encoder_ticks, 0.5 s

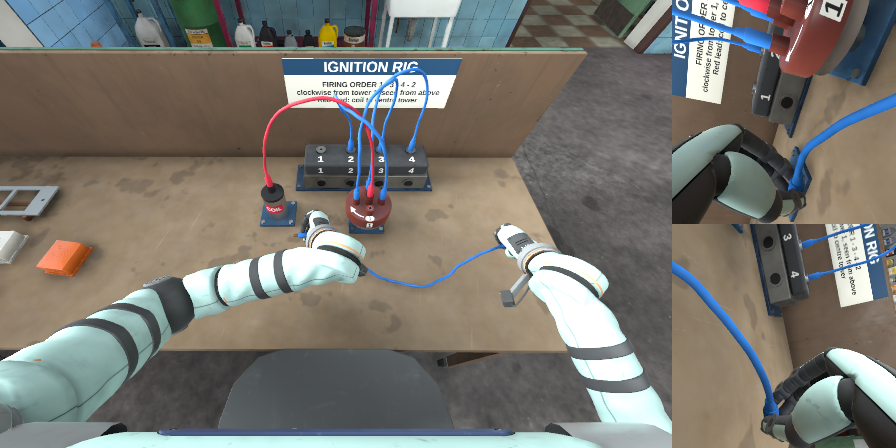R joints -12 34 2 128 27 -65 12, 399 -379 60, 32 -41 -86, 93 31 20, 7, tips 12 28 104, 18 49 106, 3 47 105. L joints 41 16 -63 107 40 -145 111, 428 65 59, 18 47 -86, -98 3 -19, 7, tips 11 -29 105, 17 -50 106, 3 -48 105. Torso joints 272. Base. Head 0 52. Camera 113 -2 587, 54 0 -84, 0 -100 0
1913,2431,2074,3501,2359,1306,2187,7,12,28,104,18,49,106,3,47,105,2510,2230,1333,3262,2498,397,3316,7,11,-29,105,17,-50,106,3,-48,105,272,0,0,2048,2048,2636

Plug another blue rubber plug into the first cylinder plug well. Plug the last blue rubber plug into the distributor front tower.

1977,2379,2130,3570,2554,1106,2377,0,13,40,100,17,40,103,3,41,102,2451,2235,1431,3398,2494,395,3422,0,13,-41,101,17,-39,102,3,-43,103,272,0,0,2048,2047,2635
